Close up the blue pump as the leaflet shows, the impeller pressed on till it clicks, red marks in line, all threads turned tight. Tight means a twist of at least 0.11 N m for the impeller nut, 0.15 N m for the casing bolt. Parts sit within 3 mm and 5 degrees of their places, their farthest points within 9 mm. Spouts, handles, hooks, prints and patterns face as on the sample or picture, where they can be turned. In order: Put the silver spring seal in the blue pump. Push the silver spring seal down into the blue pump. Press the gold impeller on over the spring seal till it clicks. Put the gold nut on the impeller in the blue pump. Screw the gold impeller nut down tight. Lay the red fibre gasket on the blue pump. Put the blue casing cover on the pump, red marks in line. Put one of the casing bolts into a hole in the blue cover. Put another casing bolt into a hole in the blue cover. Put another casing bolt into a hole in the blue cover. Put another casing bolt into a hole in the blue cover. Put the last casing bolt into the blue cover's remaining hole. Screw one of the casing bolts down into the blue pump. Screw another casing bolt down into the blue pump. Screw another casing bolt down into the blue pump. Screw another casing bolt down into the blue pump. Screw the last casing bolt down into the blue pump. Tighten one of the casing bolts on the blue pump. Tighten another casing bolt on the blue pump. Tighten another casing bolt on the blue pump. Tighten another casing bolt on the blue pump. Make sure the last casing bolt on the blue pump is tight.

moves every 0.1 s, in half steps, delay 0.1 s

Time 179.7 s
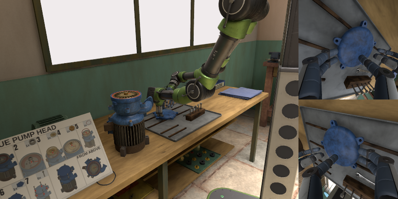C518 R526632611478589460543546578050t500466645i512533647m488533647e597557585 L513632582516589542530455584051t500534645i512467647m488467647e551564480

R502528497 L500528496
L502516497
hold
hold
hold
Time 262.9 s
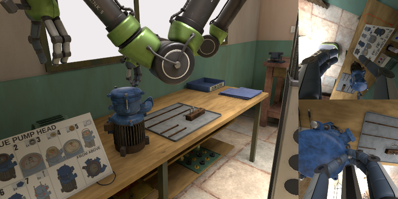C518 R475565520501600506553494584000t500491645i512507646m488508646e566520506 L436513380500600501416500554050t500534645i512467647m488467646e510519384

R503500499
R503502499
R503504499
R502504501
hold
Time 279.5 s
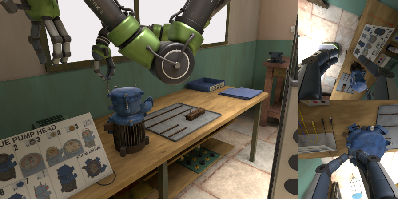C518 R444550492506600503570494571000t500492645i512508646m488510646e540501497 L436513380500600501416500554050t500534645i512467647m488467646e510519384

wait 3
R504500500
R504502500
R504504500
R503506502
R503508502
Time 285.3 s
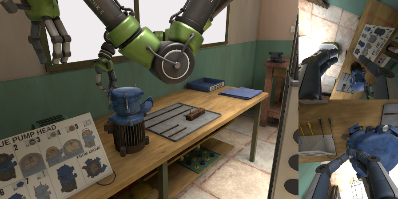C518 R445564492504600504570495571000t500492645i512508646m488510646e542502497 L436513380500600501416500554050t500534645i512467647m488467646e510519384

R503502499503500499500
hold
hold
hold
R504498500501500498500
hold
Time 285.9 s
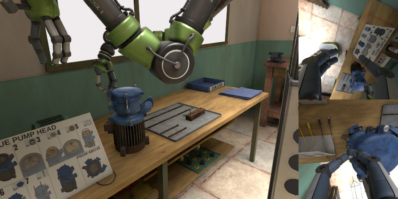C518 R444565492504600505570493571000t500492645i512508646m488510646e541502497 L436513380500600501416500554050t500534645i512467647m488467646e510519384

hold
hold
R503500502
hold
R503502502
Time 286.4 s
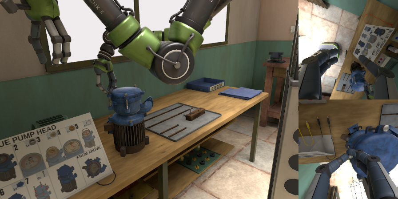C518 R445565492505600506570492571000t500492645i512508646m488510646e541502496 L436513380500600501416500554050t500534645i512467647m488467646e510519384

R504504500
hold
hold
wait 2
Rt500504498i500495498m500496498
Rt500501500i500499500m500499500
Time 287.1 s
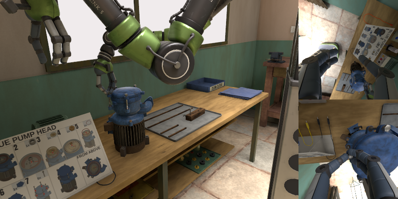C518 R445566492505600506570492571000t500492645i512508646m488510646e541502496 L436513380500600501416500554050t500534645i512467647m488467646e510519384

Rt500499500i500502500m500502500
Rt500498500i500503500m500503500
Rt500496500i500504500m500504500
Ri500504500m500504500
Rt500497500i500504500
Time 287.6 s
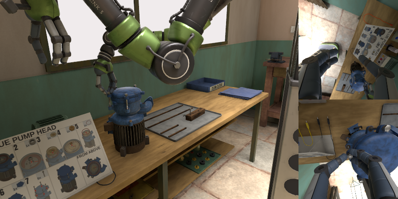C518 R445566492505600506570492571008t500488646i512512647m488514646e541502496 L436513380500600501416500554050t500534645i512467647m488467646e510519384

Rm500501500
R503498502m500498500
Ri500500499
Ri500499500
Rt500498500m500500499
Rm500501500
R504494500i500501500
R504492500i500501500
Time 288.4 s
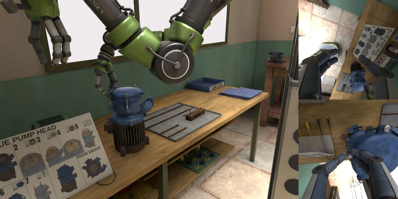C518 R445566492505600506570492571012t500485646i512514647m488514646e541502497 L436513380500600501416500554050t500534645i512467647m488467646e510519384

R504488500
R504484500
R504478500
R504480500
R504486500
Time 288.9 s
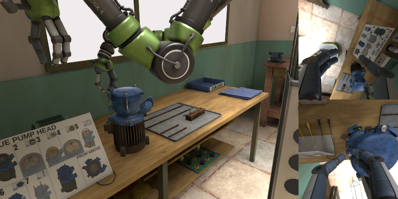C518 R445563492505600506570492571013t500484646i512515647m488514646e541502496 L436513380500600501416500554050t500534645i512467647m488467646e510519384

hold
hold
hold
R510488506t500496500i500503500m500504500
R523480517500502500500
R549480538500504500500t500497500i500503500
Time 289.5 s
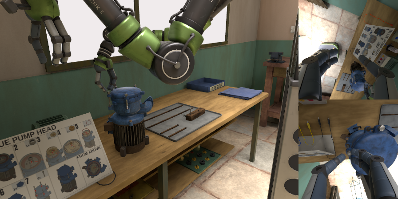C518 R445561492505600506570492571016t500483646i512516647m488516646e542503497 L436513380500600501416500554050t500534645i512467647m488467646e510519384

R576488557500508500500
R598494573500512500500
R609496582500514500500
R614498585500516500500
R614498585500518500500
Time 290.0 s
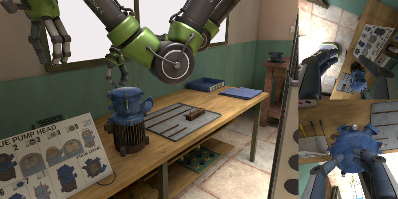C518 R461559505505600505575493566020t500481646i512518647m488518646e559517501 L436513380500600501416500554050t500534645i512467647m488467646e510519384

R614500585500520500500
R614500585500522500500
R614504585498522499500
R614508585499522497500
R611518586501524498500
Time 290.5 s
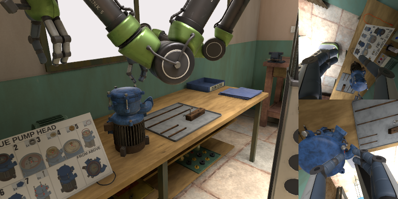C518 R484560523505600504584494554020t500481646i512518647m488518646e578526504 L436513380500600501416500554050t500534645i512467647m488467646e510519384

R610528585501524498500
R609540582500524500500
R606550580500524500500
R602562575500526500500
R598570573501526498500
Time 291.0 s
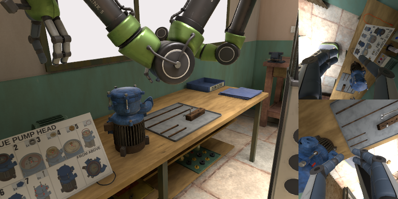C518 R506567540506600503592494539020t500481646i512518647m488518646e594530503 L436513380500600501416500554050t500534645i512467647m488467646e510519384

R595576571501524498500
R593578570501524498500
R593580570500524500500
R593580570500524500500
R593582570500522500500
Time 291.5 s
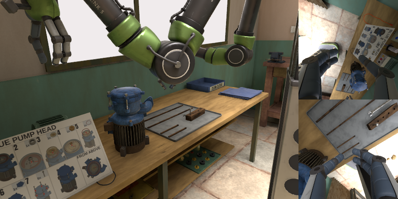C518 R525583554506600501597493522020t500481646i512518647m488518646e603532500 L436513380500600501416500554050t500534645i512467647m488467646e510519384

R593580570503520499500
R593580570503520499500
R593580570501518498500
R590578568500516500500
R586574566500514500500
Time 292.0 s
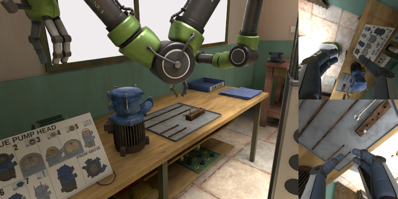C518 R544600569507600500599493508020t500481646i512518647m488518646e606532500 L436513380500600501416500554050t500534645i512467647m488467646e510519384

R577566558503512499500
R565556547501510498500
R549540535
R535526524
R520514513
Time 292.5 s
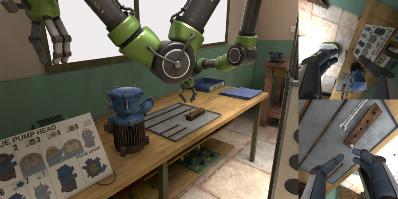C518 R557612580507600500600493501020t500481646i512518647m488518646e605532505 L436513380500600500416500554050t500534645i512467647m488467646e510519384

hold
R503502502502500501500
hold
hold
hold
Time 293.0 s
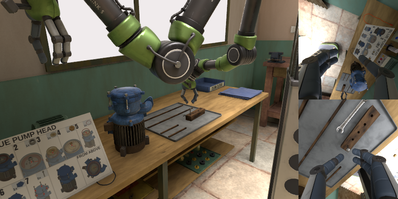C518 R559613581507600500600493501020t500481646i512518647m488518646e605532505 L436513380500600500416500554050t500534645i512467647m488467646e510519384

hold
hold
R499500497
hold
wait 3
R500514500500502500500
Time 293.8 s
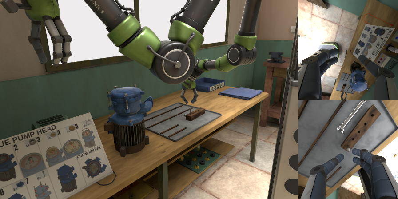C518 R558614581507600500600493501020t500481646i512518647m488518646e605532505 L436513380500600500416500554050t500534645i512467647m488467646e510519384

R500530500500504500500
R500546500500506500500
R502552501500506500500
R503548499
R503538499
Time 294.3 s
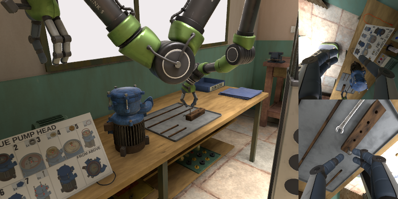C518 R558622581507600500600493498020t500481646i512518647m488518646e604531508 L436513380500600500416500554050t500534645i512467647m488467646e510519384

R503522499
hold
hold
hold
Rt500505500i500496500m500497500
R503500499i500495500m500496500
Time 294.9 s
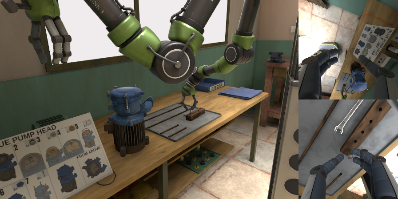C518 R558625581507600500600493497019t500482646i512518647m488518646e604531509 L436513380500600500416500554050t500534645i512467647m488467646e510519384

Rt500506500i500495500m500496500
Rt500506500i500495500m500496500
Rt500506500i500495500m500496500
Rt500506500i500495500m500496500
Rt500506500i500494500m500496500
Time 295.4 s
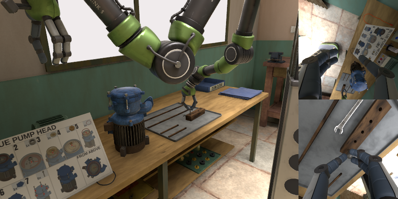C518 R558625581507600500600493497004t500490646i512510647m488512647e604531509 L436513380500600500416500554050t500534645i512467647m488467646e510519384

Rt500500499i500494500m500501500
Rt500503498i500497499m500498499
Rt500507496i500495497m500495498
Rt500512495i500494496m500492497
Rt500509497i500495498m500494498
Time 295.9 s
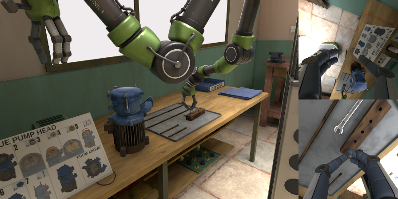C518 R558625581507600500600493497001t500492645i512508647m488511646e604531509 L436513380500600500416500554050t500534645i512467647m488467646e510519384

R503484499i500495498m500494498
R503468499i500494497
R501452498i500493497
R500444500
R501448498t500508496m500493497
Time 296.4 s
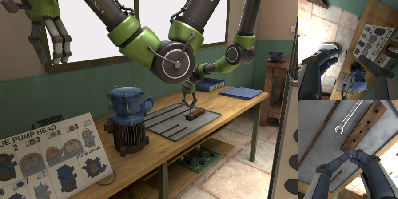C518 R558619581507600500600493497000t500493645i512509647m488512647e605531506 L436513380500600500416500554050t500534645i512467647m488467646e510519384

R503460499
R502476501
R502488501i500493497
Rm500492497
hold
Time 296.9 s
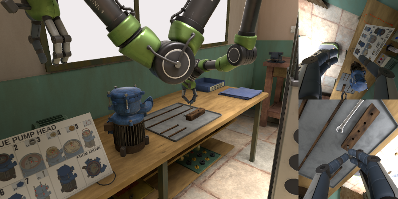C518 R558614581507600500600493497000t500493645i512509647m488511646e606532504 L436513380500600500416500554050t500534645i512467647m488467646e510519384

Rt500509496i500492497
hold
R499490497
R495476492
R485458479m500491497
R469440459500498500500
R452426442500496500500
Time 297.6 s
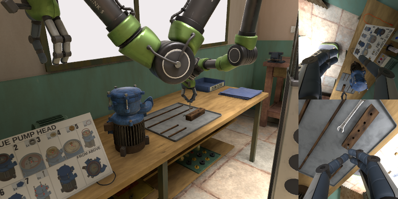C518 R557609579507600500600493497000t500493645i512508647m488511646e606532501 L436513381500600500416500554050t500534645i512467647m488467646e510519384

R440416430500494500500
R434412424500494500500
R434410421500494500500
R433410423499492502500
R434410421497492501500
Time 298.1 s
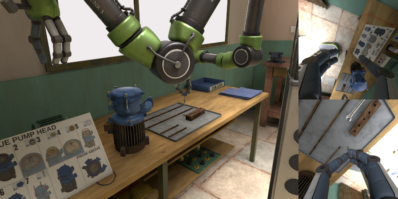C518 R544592564508600501600492501000t500493645i512508647m488511646e609532494 L436513380500600500416500554050t500534645i512467647m488467646e510519384

R433410423497492501500
R433410423498492499500
R433410423500492500500
R434410424500490500500
R434410424499490502500
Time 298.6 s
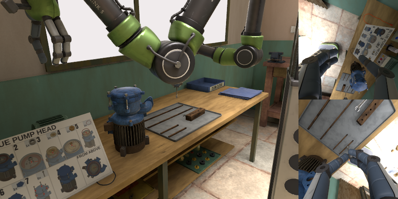C518 R530574548508600501599492507000t500493645i512508647m488511646e608532495 L436513380500600500416500554050t500534645i512467647m488467646e510519385

R435410422497490501500
R434410421497492501500
R432412420498492499500
R429422418500492500500
R423436412500492500500
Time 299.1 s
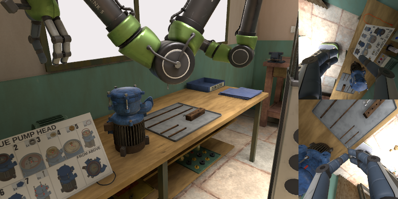C518 R515556532508600502599492514000t500493645i512508647m488511646e599532498 L436513380500600500416500554050t500534645i512467647m488467646e510519384

R419454407500492500500
R415468402497492501500
R414482399497492501500
R417490403
R424496410499494502500
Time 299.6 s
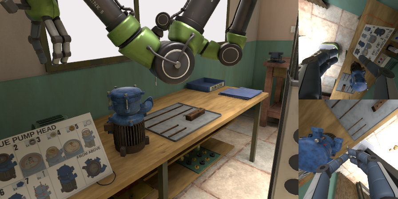C518 R498548512508600502598492519000t500493645i512508647m488511646e585529498 L436513380500600500416500554050t500534645i512467647m488467646e510519384

R434498424
R450498440
R465498457
R479498473
hold
